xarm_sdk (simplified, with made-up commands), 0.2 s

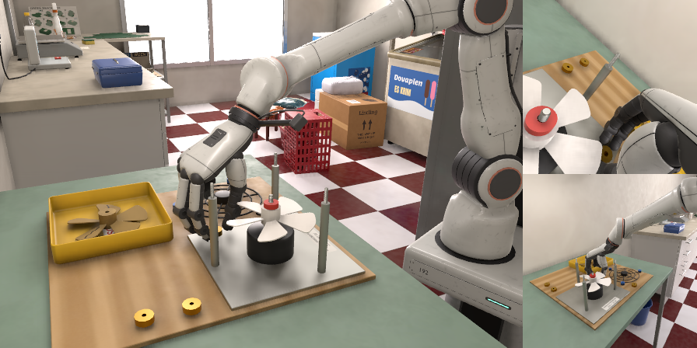R 582 -296 859, 0 -1 -100, 99 -17 0, 29, tips 22 41 177, 33 92 178, 9 92 178, -14 57 94, -30 55 85. Base. Camera 1065 313 1272, -65 -66 -37, -71 70 0
arm.set_servo_cartesian([582.1, -296.1, 858.8, 180.0, 0.3, 80.3])
arm.set_gripper_position(182)
arm.move_thumb(21.7, 41.4, 176.8)
arm.move_index(33.4, 91.9, 177.9)
arm.move_middle(9.2, 91.9, 178.2)
arm.move_ring(-13.7, 57.1, 93.9)
arm.move_little(-30.3, 55.0, 84.8)
base.move(0.0, 0.0, 0.0)

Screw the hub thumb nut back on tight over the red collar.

arm.set_servo_cartesian([582.0, -295.7, 856.1, 179.9, 0.4, 80.3])
arm.set_gripper_position(118)
arm.move_thumb(21.7, 46.8, 176.8)
arm.move_index(33.4, 86.9, 177.9)
arm.move_middle(9.2, 86.5, 178.2)
arm.move_ring(-13.7, 57.2, 94.0)
arm.move_little(-30.3, 54.8, 84.1)
base.move(0.1, -0.1, 0.0)
